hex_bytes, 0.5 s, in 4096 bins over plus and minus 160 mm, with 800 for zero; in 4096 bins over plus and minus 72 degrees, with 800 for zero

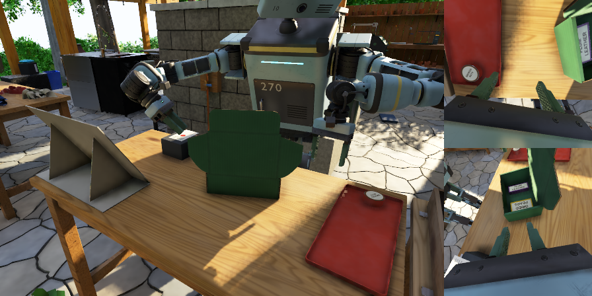R -144 319 865, 70 70 -12, -17 0 -99, 37. L 334 388 763, -6 99 -10, -71 3 70, 80. Base. Camera 511, 0 42 91, 100 1 0

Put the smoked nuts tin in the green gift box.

800800800800800800AAE63A27D9AF7B9772A40454800800800
